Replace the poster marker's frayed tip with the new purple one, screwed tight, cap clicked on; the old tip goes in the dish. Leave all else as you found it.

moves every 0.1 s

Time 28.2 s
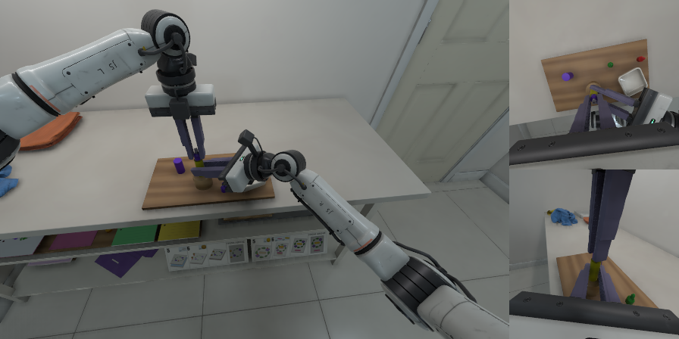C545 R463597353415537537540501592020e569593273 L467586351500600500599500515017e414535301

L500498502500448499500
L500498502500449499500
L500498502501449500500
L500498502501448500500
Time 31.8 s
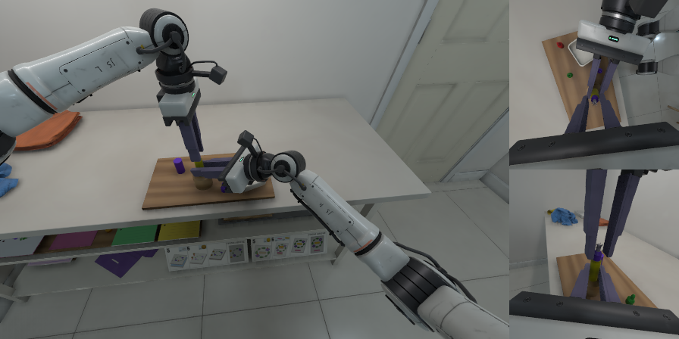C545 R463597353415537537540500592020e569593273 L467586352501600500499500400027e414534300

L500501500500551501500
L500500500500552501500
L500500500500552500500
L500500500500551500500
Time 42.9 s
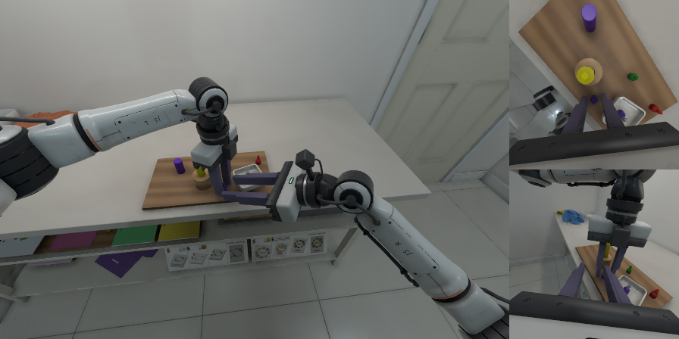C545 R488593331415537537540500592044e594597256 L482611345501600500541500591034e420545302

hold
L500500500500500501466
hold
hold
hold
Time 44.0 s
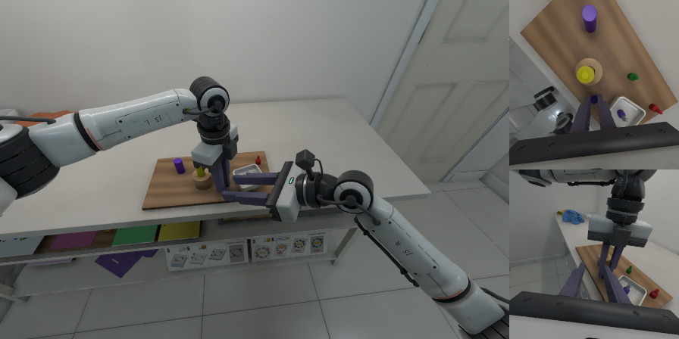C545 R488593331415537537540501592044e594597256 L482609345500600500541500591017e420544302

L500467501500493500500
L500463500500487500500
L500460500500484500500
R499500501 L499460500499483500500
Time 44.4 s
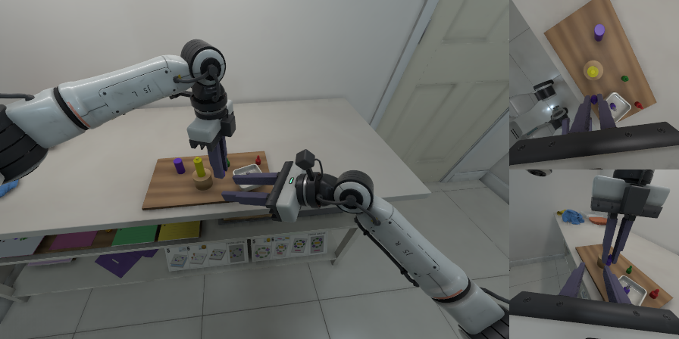C545 R488593331415537537540500592044e594597256 L482593345500600501525499597017e421537303

R493500508 L494461503499482500500
R486500517 L488466505500483500500e495477497
R479500526 L480478508500485500500e490478495
R474501531 L475489511500486500500
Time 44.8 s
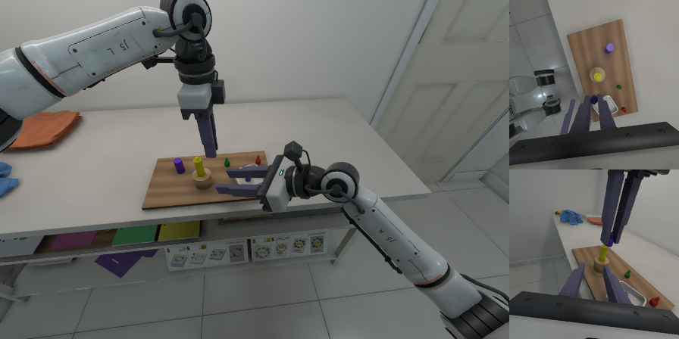C545 R482592338415537537540501592044e588596262 L477579347500600500500500600017e419527302

R471503530 L476497511500488500500
R470505526 L480501509500491500500
R472508519 L485504506500493501500
R476509513 L490506504500494501500
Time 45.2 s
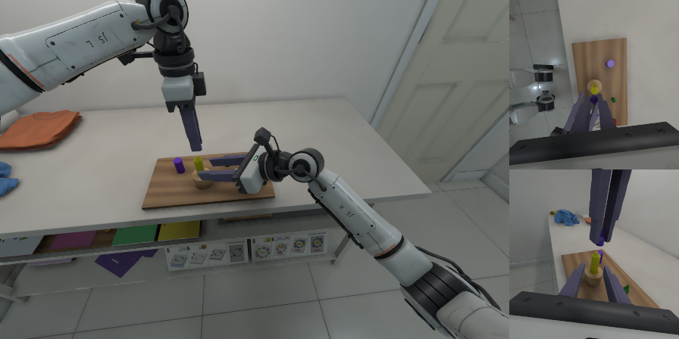C545 R470594349415537536540501592044e575593271 L468578351500600500485500599017e415527300

R481509509 L496505502
R485507507
R492504503 L500500500
hold
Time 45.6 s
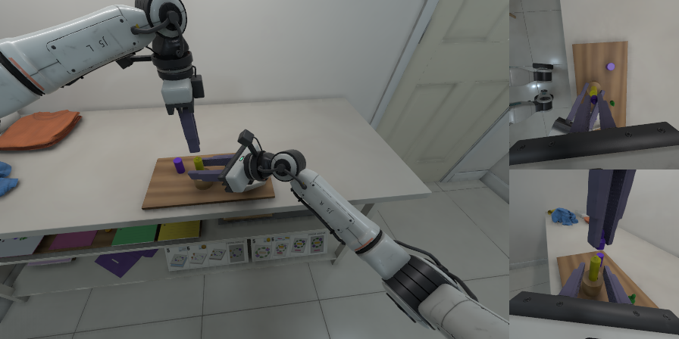C545 R463597352415537537540501592044e569592273 L467580352499600500482500598017e415527300

hold
R500500500500500500460
R500500500500500500460
R500500500500500500460
hold
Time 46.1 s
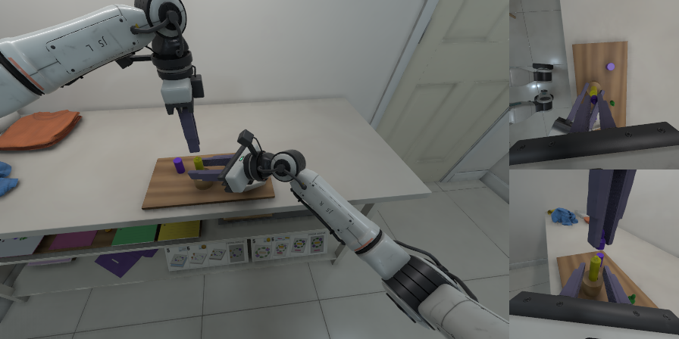C545 R463597352415537537540500592043e569592273 L467580352499600500482500598017e415527300

R500500500500500500467
hold
hold
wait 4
L501506500
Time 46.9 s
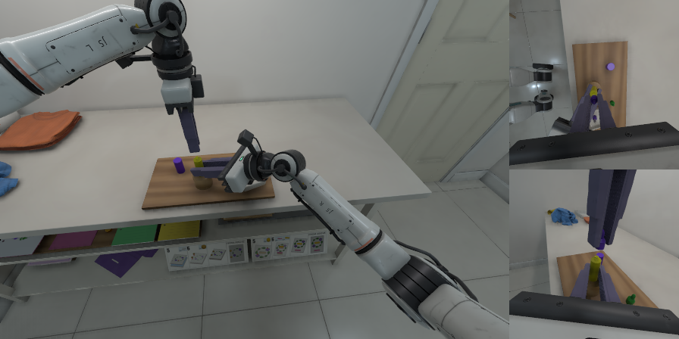C545 R463597352415537537540500592021e569592273 L467580352499600500482500598017e415527300

L501511500
L500511500
L500509501
L500507500
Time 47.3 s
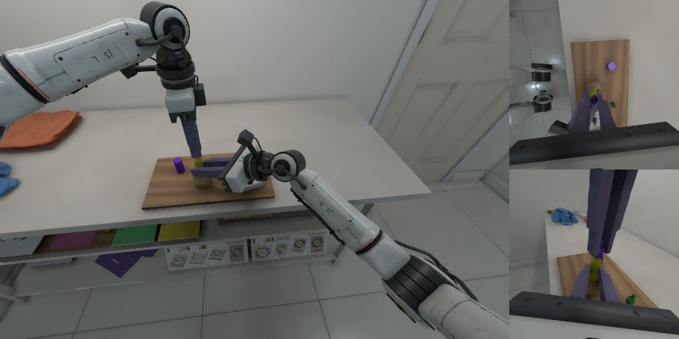C545 R463597352415537537540500592021e569592273 L467584352499600500482500598017e414529300

L500506500500500499500
L500505500
L500505500
hold
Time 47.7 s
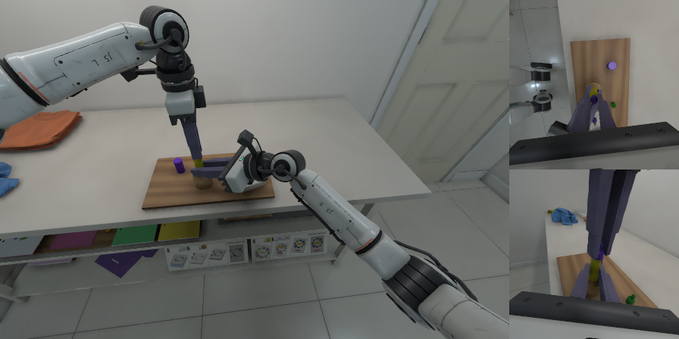C544 R463597353415537537540500592021e569592274 L467585352500600500482500598017e414530300

hold
L499504501
L499502502
L498502502
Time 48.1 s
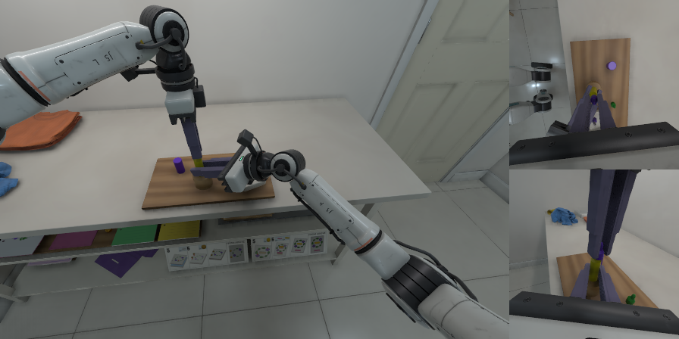C544 R463597353415537537540500592021e569592274 L467585352501600500482500598017e414530300

L498502501
L498502499
L498502497
L500502497
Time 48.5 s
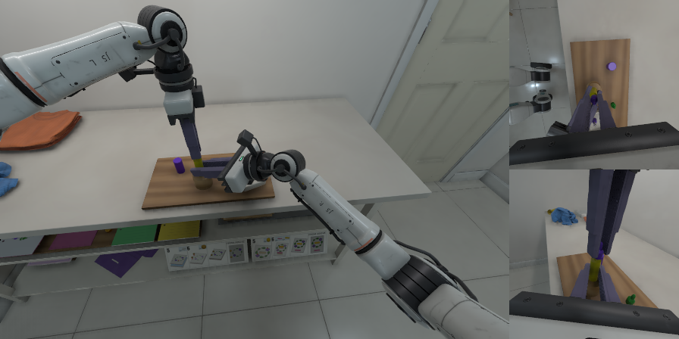C545 R463597352415537537540500592021e569592273 L467585352501600501482500598017e413530300

L501502498
L503502499
L503502500
L503502501500500500500
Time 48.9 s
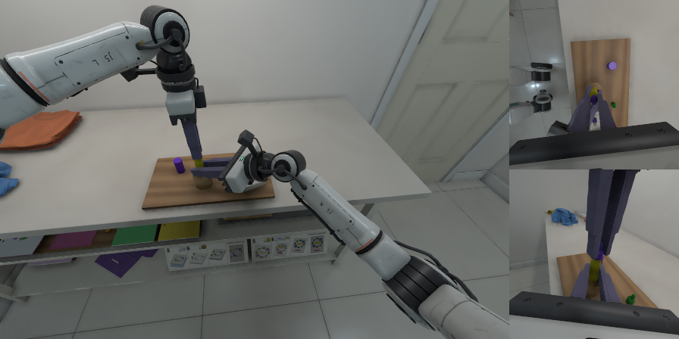C545 R463597353415537537540500592021e570592273 L468585352500600500482500598017e414530300

L501502502
L500502502
L498502502
L498502501
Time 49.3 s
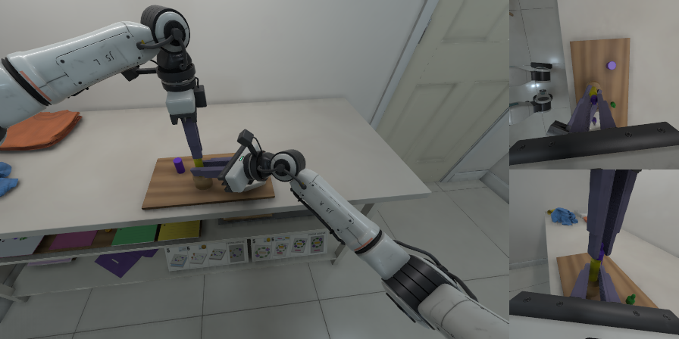C545 R463597353415537537540500592020e569592274 L467585352500600500482500598017e414530300

L499503499
L499504498
hold
L499505499
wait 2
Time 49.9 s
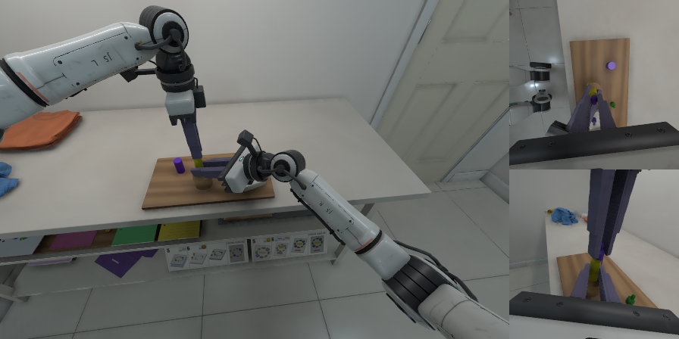C544 R463597353415537537540500592020e569592274 L467585352501600501482499598017e413530300

L499503501
L499502502
L498502502
L497502500
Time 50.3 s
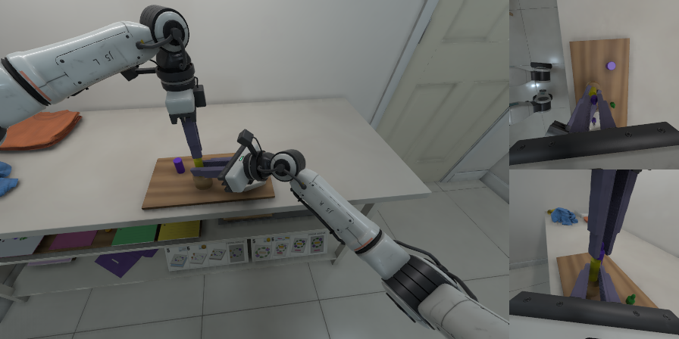C545 R463597353415537537540500592020e569592274 L467585353500600500482500598017e414530300

L496502498
L498502496
L500502495
L503502496
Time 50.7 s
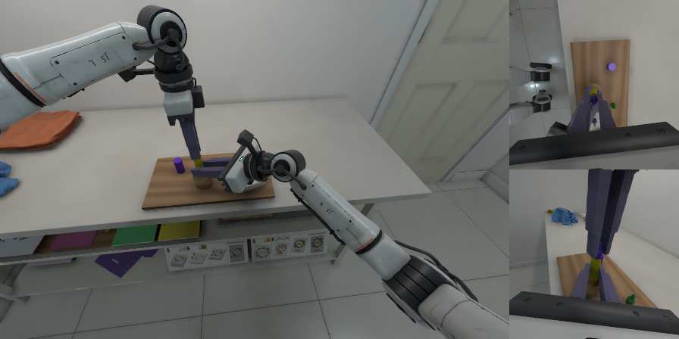C545 R463597352415537537540500592020e569592273 L467585352500600501482499598017e413530300

L504501499
L505500500
L504500502
L504500503
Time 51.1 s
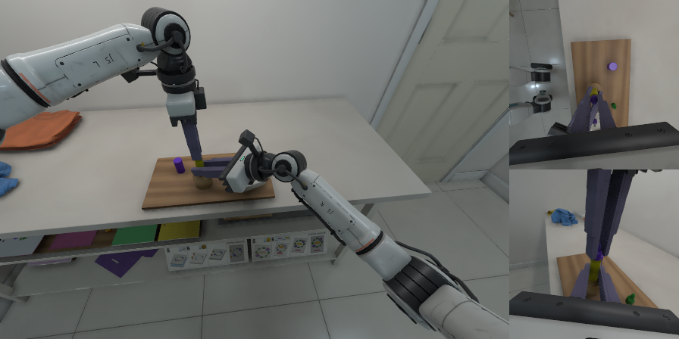C545 R464597353415537537540501592020e570592273 L467586351499600500482500598017e414530300

L502499504
L500499504
L500500502
L500500500
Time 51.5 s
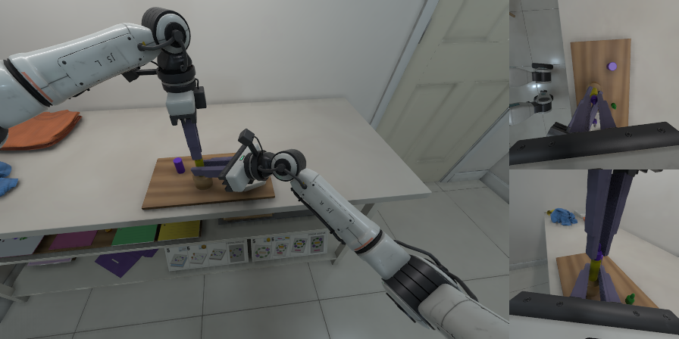C545 R463597353415537537540501591020e569592274 L467586352500600499482501598017e414530300

L501501500
hold
L501502501
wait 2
L501502500500522500500
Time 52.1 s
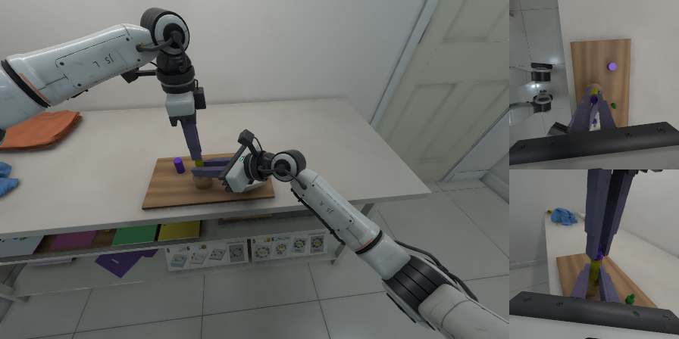C545 R463597353415537537540500592020e569592273 L467586352500600500486500599017e414531300

L501502500500543500500
L501502500500551500500
L500502499500552500500
L500502499500552500500
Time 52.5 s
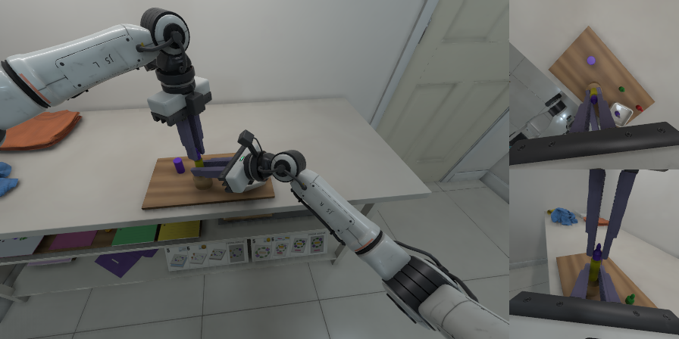C545 R463597353415537537540500592020e570592273 L467586352500600500559500581017e414531300

L500502499500551500500
L500502499500551500500
L500502499500552500500
L499502499500552500500
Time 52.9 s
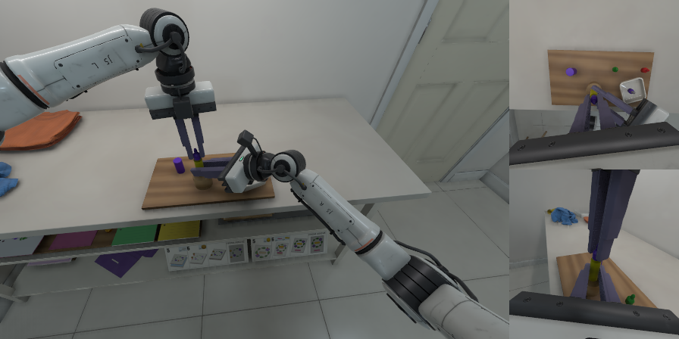C545 R463597352415537537540499592020e570592273 L467586351500600501599500516017e413531300

L499502499499552500500
L499501499499552500500
L498501499500552500500
L498501499500551500500
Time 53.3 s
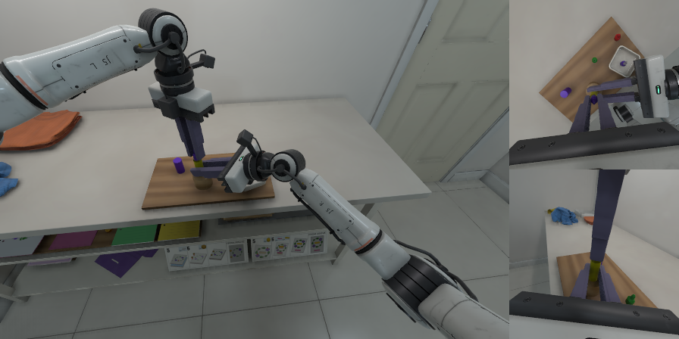C545 R463597352415538537540499592020e569592274 L467586351501600501581500442017e413531300

L498501500499551501500
L498501500499552501500
L497501500500552501500
L497501500500551501500
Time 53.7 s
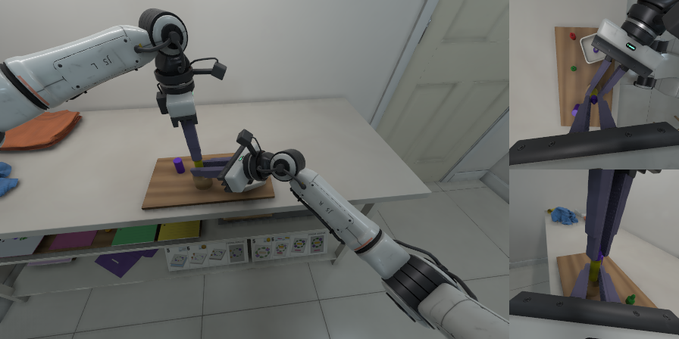C545 R463597352415538537540500592020e569592274 L467586351501600500516500401017e413531300

L497501501500551501500
L497501501500551501500
L497501501501551501500
L498501501501552501500
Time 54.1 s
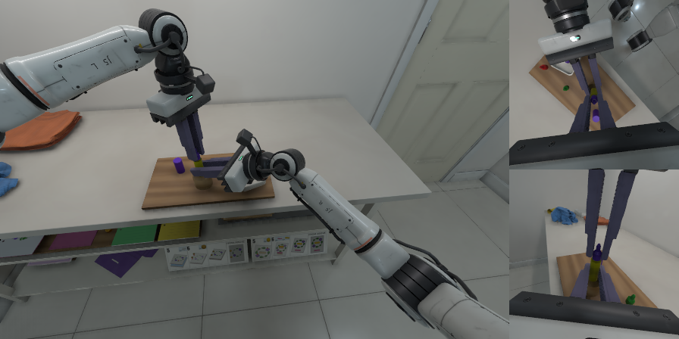C545 R463597353415538537540500592020e569592274 L467586351500600500442500418017e413531300

L498501502500552501500
L498501502500551501500
L498501502501551500500
L498501501501551500500
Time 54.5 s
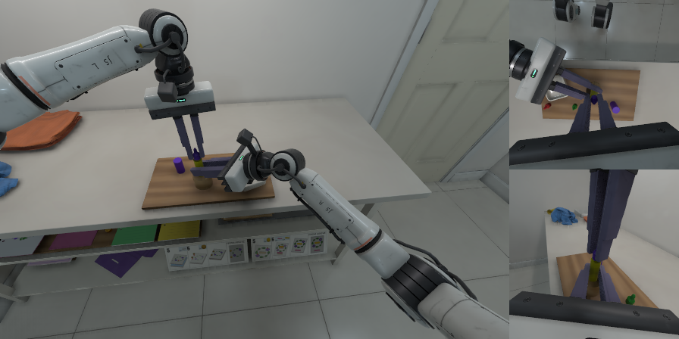C545 R463597353415538537540500592020e569592274 L467586351501600500401501483017e413532300

L499501501501551501500
L499501501501552501500
L499501501500548501500
L499501501500530500500
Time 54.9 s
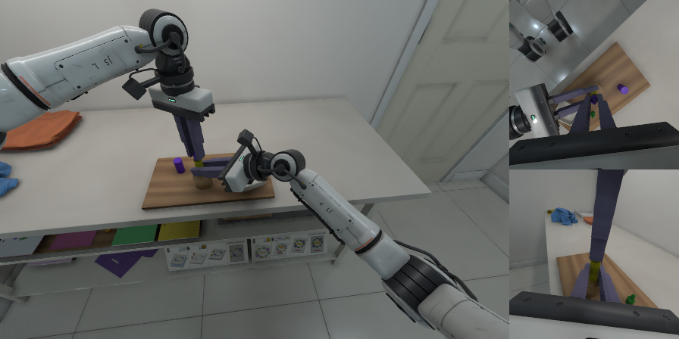C545 R463597353415537537540501592020e569592274 L467586351500600500412500547017e413532300

hold
hold
hold
L500501501500500501510
hold
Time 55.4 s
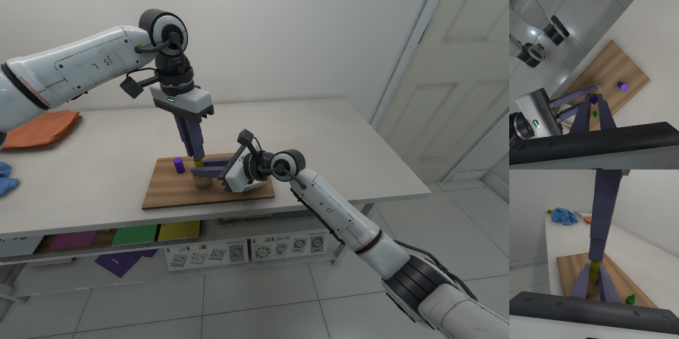C545 R463597353415537537540500592020e569592274 L467586351500600500417500556017e413532300

hold
L499501501
hold
hold
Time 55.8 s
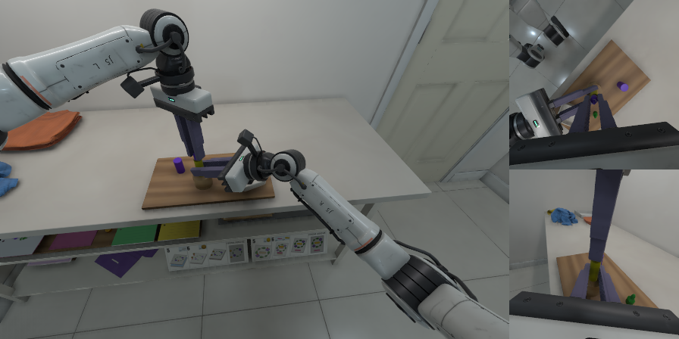C545 R463597353415537537540500592020e569592274 L467586352500600500417500556027e413532300

hold
hold
L501500500501488500500
L500500500501466500500
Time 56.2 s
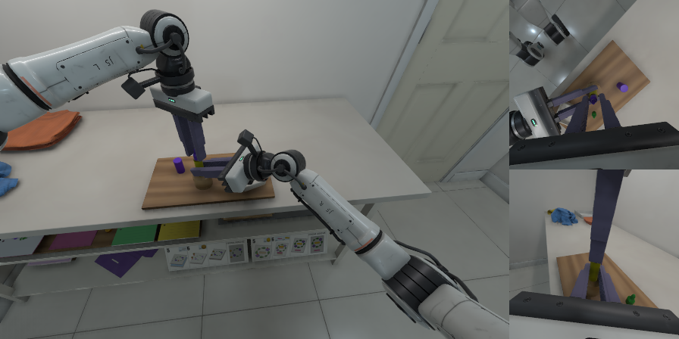C545 R463597352415537537540500592020e569592273 L467587352500600500413500549027e413532300

L500499500500451500500
L500499500500447500500
L500500500500447499500e498497499
L500500500500447499500
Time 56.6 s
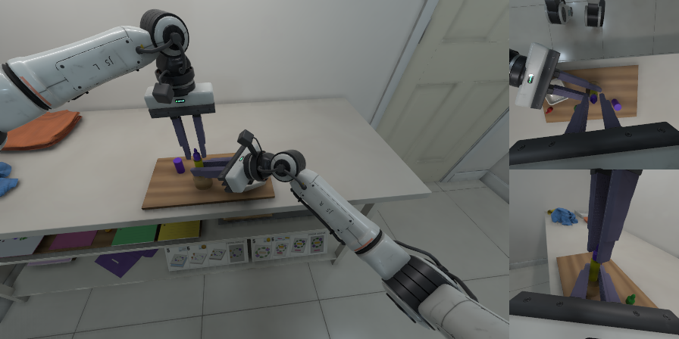C545 R463597352415537537540500592020e569592273 L467587352500600500403500474027e413531300

L500500500500447500500
L500500499500447500500
L500500499500447500500
L500500500500447500500
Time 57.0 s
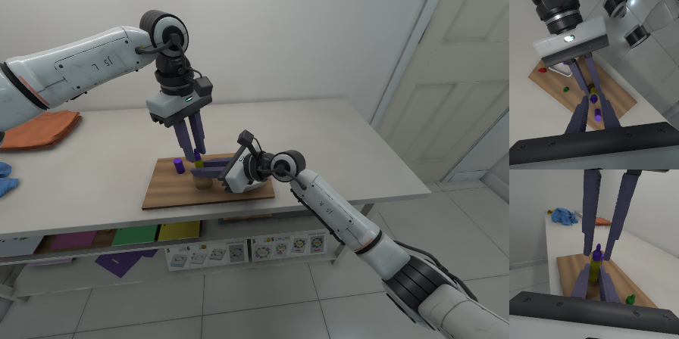C545 R463597352415537537540500592020e569592273 L466587351500600500453500412027e413531300

L500500500500447500500
L500500500500447499500
L500500500500447499500
L500500500500447500500
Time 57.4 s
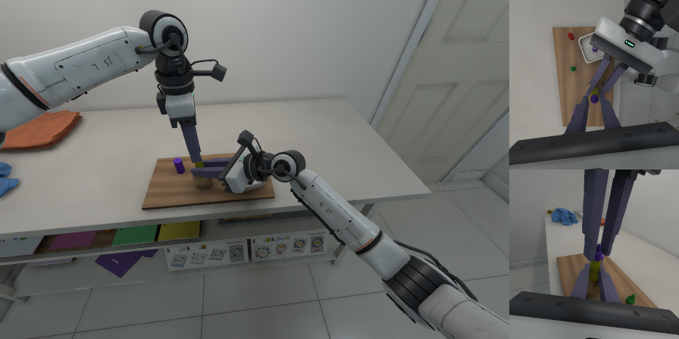C545 R463597352415537537540500592020e569592273 L467587352500600500532500405027e413531300

L500500500500447500500
L500500500500447500500
L500500500500447500500
L500500500500447500500
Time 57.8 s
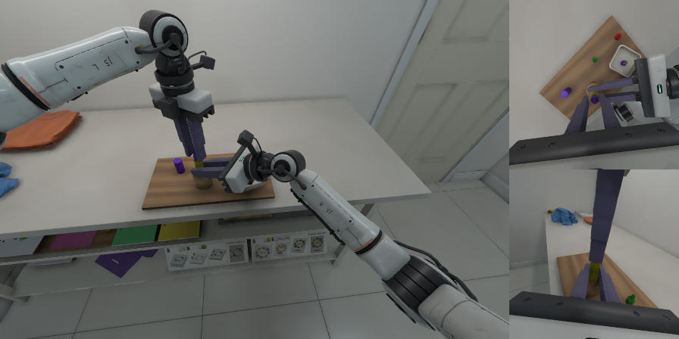C545 R463597352415537537540500592020e569592273 L467587352500600500591500458027e413532300

L500500500500447500500
L500500499500446500500
L500500499500446500500
L499500500500447500500
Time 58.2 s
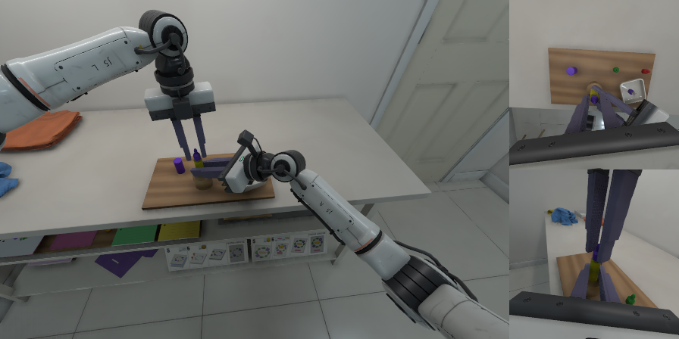C545 R463597352415537537540500592020e569592273 L467587351500600500592500538027e413532300

L499500500500447500500
L500500500500447500500e500496500
L500500500500447500500
L500499500500447500500
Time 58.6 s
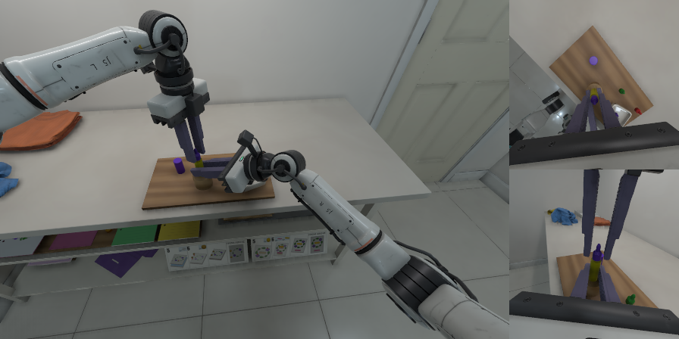C545 R463597352415537537540500592020e569592273 L466587351500600501536499593027e413531300

L500499500500447500500
L500500500500447500500
L500500500499459500500
L500500500499481500500
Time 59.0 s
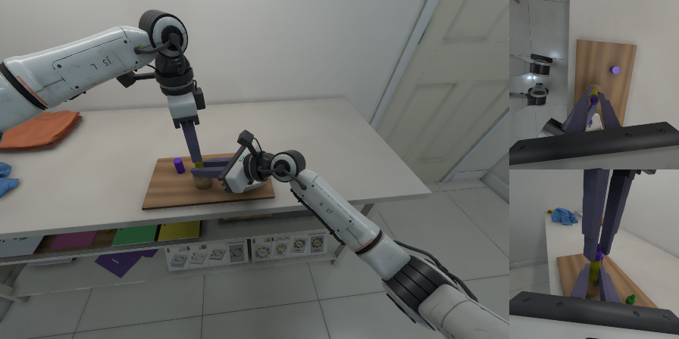C545 R463597352415537537540500592020e569592273 L466587351500600500463500593027e413531300

hold
L500500499500500500500
L500500500500500500473
L500500500
hold
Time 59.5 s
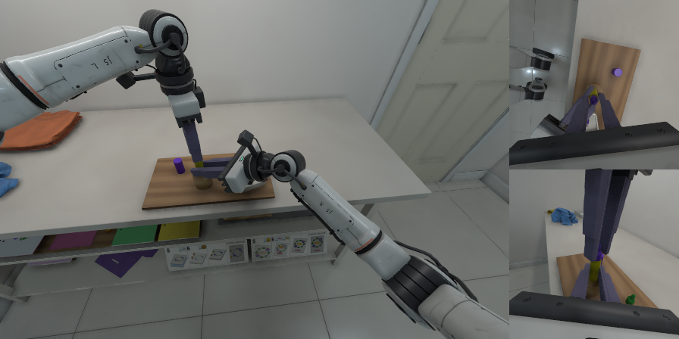C545 R463597352415537537540500592020e569592273 L466587351500600500459500591027e413531300

hold
hold
hold
L500500500500512500500
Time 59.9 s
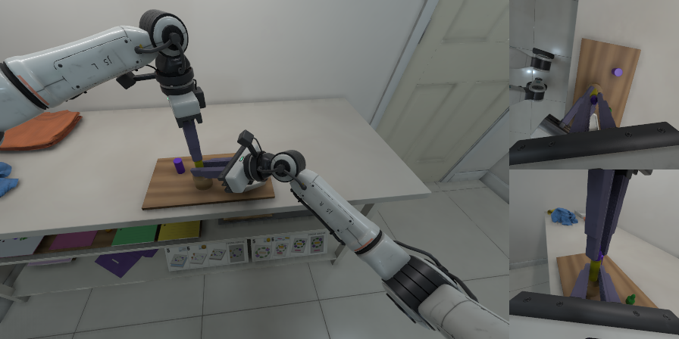C545 R463597353415537537540500592020e569592273 L466587351500600500459500591017e413531300

L500500500500534500500
L500500500500549500500
L500500500500552500500
L500500500500553500500
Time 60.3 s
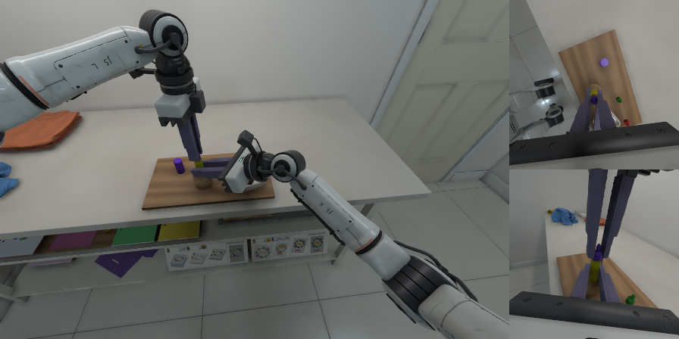C545 R463597352415537537540500592020e569592273 L466587351500600500522500597017e413531300

L500500500500553500500
L500500499500553500500
L500500499500553500500
L499500499500554500500
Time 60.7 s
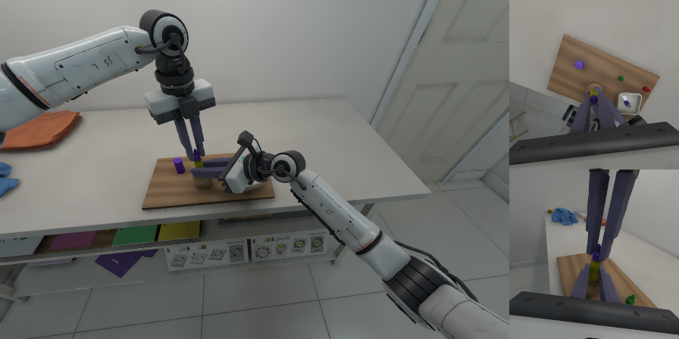C545 R463597352415537537540499592020e570592273 L467587351500600500586500551017e413531300

L499500499500554500500
L499500499500553500500
L499500499500553500500
L499500499500553501500
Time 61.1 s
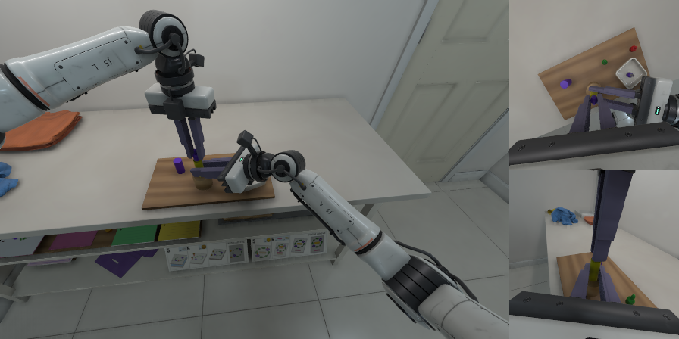C545 R463597352415537537540499592020e569592273 L467587352501600500596500471017e413532300

L498501499500553501500
L498501499500553501500
L498501499499553501500
L498501500499553501500
